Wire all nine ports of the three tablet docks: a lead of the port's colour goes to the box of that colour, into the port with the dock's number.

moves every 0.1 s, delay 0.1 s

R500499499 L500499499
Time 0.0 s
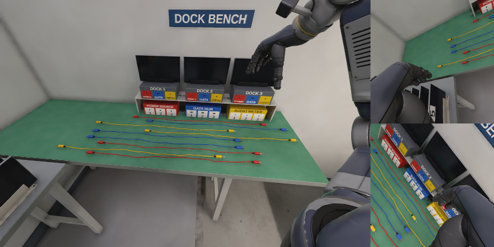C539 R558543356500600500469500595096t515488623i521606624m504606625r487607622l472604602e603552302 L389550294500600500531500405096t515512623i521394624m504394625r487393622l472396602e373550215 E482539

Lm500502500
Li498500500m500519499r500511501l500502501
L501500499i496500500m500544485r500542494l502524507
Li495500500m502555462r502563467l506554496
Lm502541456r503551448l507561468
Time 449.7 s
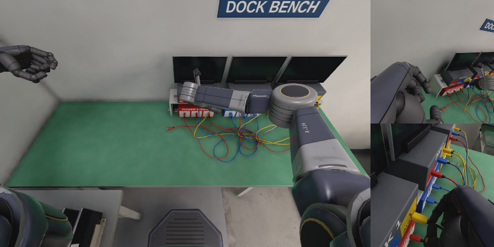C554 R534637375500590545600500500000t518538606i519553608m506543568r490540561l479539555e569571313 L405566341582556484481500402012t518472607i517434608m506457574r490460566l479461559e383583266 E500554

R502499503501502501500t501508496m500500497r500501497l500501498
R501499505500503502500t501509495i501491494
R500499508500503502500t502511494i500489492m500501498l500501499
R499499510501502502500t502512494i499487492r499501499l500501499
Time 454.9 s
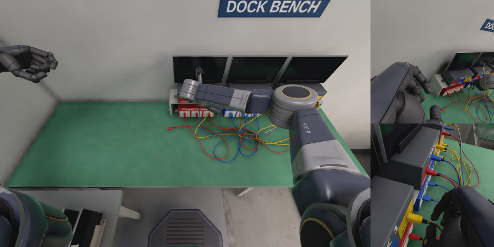C554 R534635373500589545600504492003t518533606i518560607m507543571r491540562l478539556e570571312 L405566341582556484481500402012t518472607i517434608m506457574r490460566l479461559e383583266 E500554

R503486473500487500500m500500502r500500502e526488494
R502492474501483500500i500499500l500500502
R499496478501481500500t500501500r500500502
R496499482500481500500
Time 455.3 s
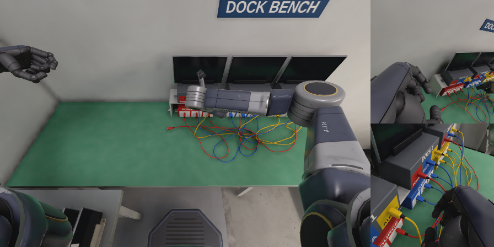C554 R534629362492589545599504511008t518530606i518563607m507543574r491540565l478539558e581566310 L405566341582556484481500402012t518472607i517434608m506457574r490460566l479461559e383583266 E500554

R492502488500481500500
R488505493500481500500e507495497
R485508497501481500500e503495499
R483509500501481500500
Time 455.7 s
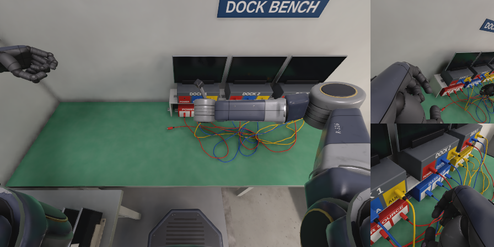C554 R530630356479589541592503539007t518531606i518563608m507543574r491540566l478539559e587564308 L405566341582556484481500402012t518472607i517434608m506457574r490460566l479461559e383583266 E500554

R483509500500481500500
R484509500500481500500
R483509500501481500500e503498499
R483509500501481500500e501496500
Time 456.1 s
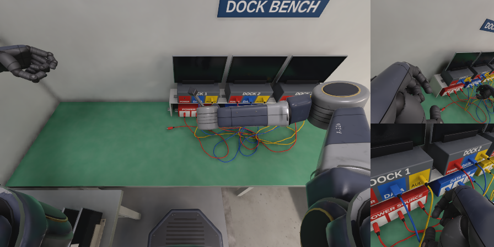C554 R523634356470589535579503561007t518531606i518563608m507543574r491540566l478539559e588564307 L405565341582556484481500402012t518472607i517434608m506457574r490460566l479461559e383583266 E500554

R483509501501481501500e501500499
R483509501501481501500e501501499
R483509501501481500500
R483508501501481500500
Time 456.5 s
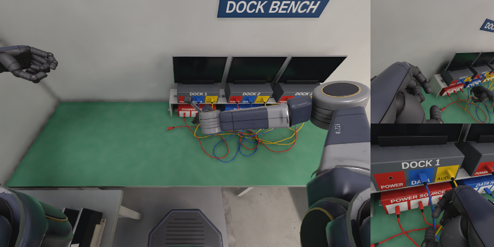C554 R514639357461588526558502581007t518531606i518563608m507543574r491540566l478539559e589564307 L405566341582556484481500402012t518472607i517434608m506457574r490460566l479461559e383583266 E500554

R483509500500481500500e498500501
R482510501500481500500e495497503
R479516506501481500500e490502505
R476523511501482500500e481509508
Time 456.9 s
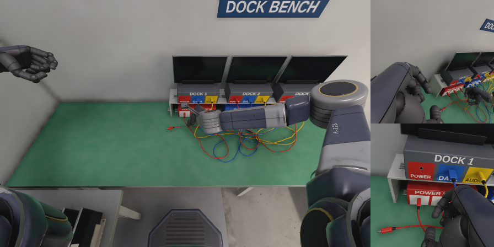C554 R505643357455588512529501596007t518531606i518563608m507543574r491540566l478539559e588563307 L405566341581556484481500402012t518472607i517434608m506457574r490460566l479461559e383583266 E500554

R475529516501484501500e475514509
R476530519501487501500
R482526516500492500500
R488518511500496500500
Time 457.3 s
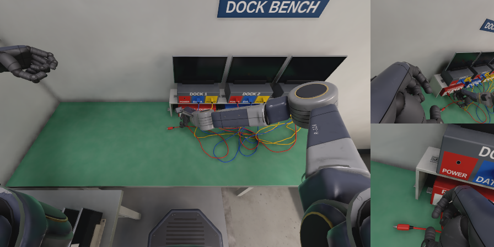C554 R494656364453588502504500600007t518531606i518563608m507543574r491540566l478539559e578568311 L405566341581556484481500402012t518472607i517434608m506457574r490460566l479461559e383583266 E500554

R494509506501498500500
hold
hold
hold
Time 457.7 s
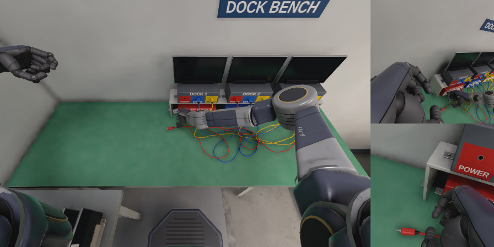C554 R490661367453588500500500600007t518531606i518563608m507543574r491540566l478539559e572572312 L405566341582556484481500402012t518472607i517434608m506457574r490460566l479461559e383583266 E500554

R494507497
R487515496
R483521494
R483522495e480519498
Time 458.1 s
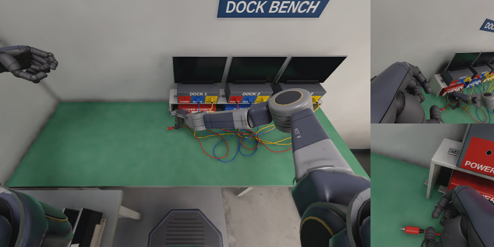C554 R487664366453588500500500600007t518531606i518563608m507543574r491540566l478539559e570575312 L405566341582556484481500402012t518472607i517434608m506457574r490460566l479461559e383584266 E500554

R488518495
R493513496l501500500
R498506499l501500501
hold
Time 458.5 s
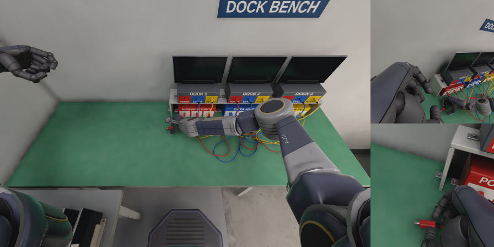C554 R482671365453588500500500600007t518531606i518563608m507543574r491540566l478539559e564582311 L405566341582556484481500402012t518472607i517434608m506457574r490460566l479461559e383583266 E500554

hold
R501500499
hold
Rt499504500i500496500
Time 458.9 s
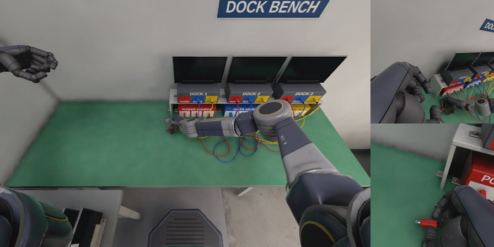C554 R481673365453588500500500600007t518531606i518563608m507543574r491540566l479539560e563583311 L405566341581556484481500402012t518472607i517434608m506457574r490460566l479461559e383583266 E500554

R501499499i500495500
Rt500504500
Rt500501500
Rt501502498i501496498m500500499r499500499l500500499
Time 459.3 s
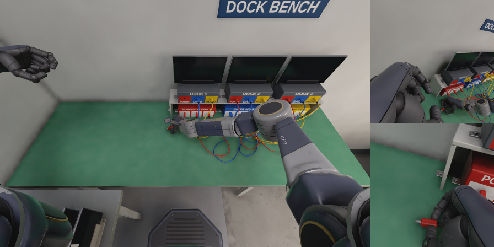C554 R481673365453588500500500600002t517535607i518559608m507543574r491540566l479539560e563583311 L405566341582556484481500402012t518472607i517434608m506457574r490460566l479461559e383583266 E500554

Rt501507495i502491495m500500497r500500497l500500497
Rt502512493i503488493
Rm500500497r500500497l501500497
Ri501488494m500500497r500500497l501500497
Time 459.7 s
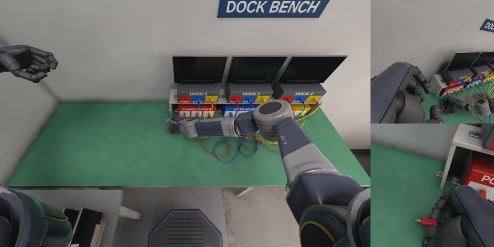C554 R481673365453588500500500600000t518535605i521558607m507543571r491540564l479539557e563583311 L405566341582556484481500402012t518472607i517434608m506457574r490460566l479461559e383583266 E500554

Rm500500497r500500497
Rm500500497r500500497l500500498
Rt501512494m500500497r500500497l500500498
hold
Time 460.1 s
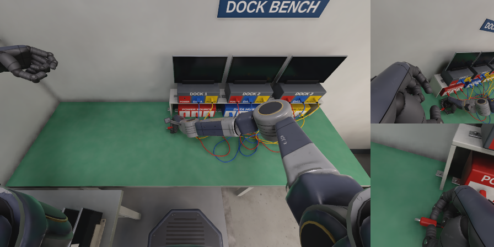C554 R481673365453588500500500600000t518535606i520558608m507543567r491540560l479539554e563583311 L405566341582556484481500402012t518472607i517434608m506457574r490460566l479461559e383583266 E500554

Ri501487493m500500497r500501498l500501498
hold
hold
Rt501513493m500501499r499501499l500501499
